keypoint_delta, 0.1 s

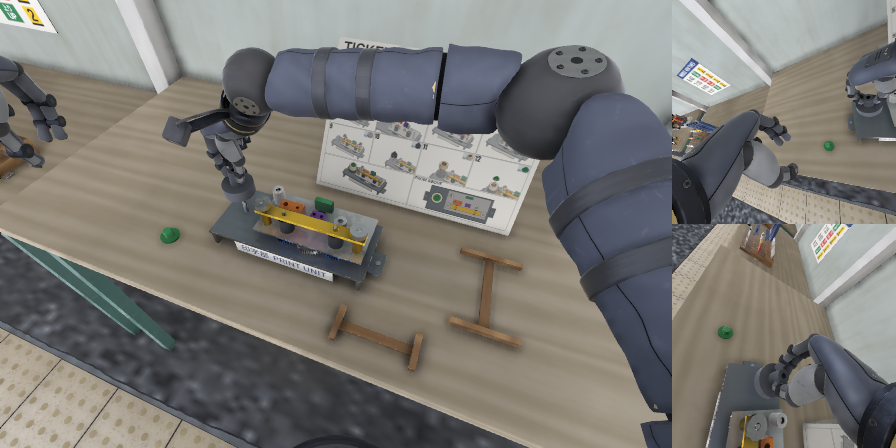R -183 383 436, 0 100 1, -72 -1 69, 15, tips 14 30 124, 23 60 125, 6 60 125, -10 43 56, -22 41 51. L -362 242 330, 0 100 0, 18 0 -98, 36, tips 15 -21 124, 24 -72 125, 6 -72 125, -10 -40 66, -21 -39 60. Base. Head 0 50. Camera 1374, -1 77 64, 100 1 0

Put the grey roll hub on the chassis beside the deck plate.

R500513500490501509511501489t503519494i498490496m499492497r500500500l500500500 L501500500498500505500500496t500500500i500500500m500500500r500500499l500500500 B500500500
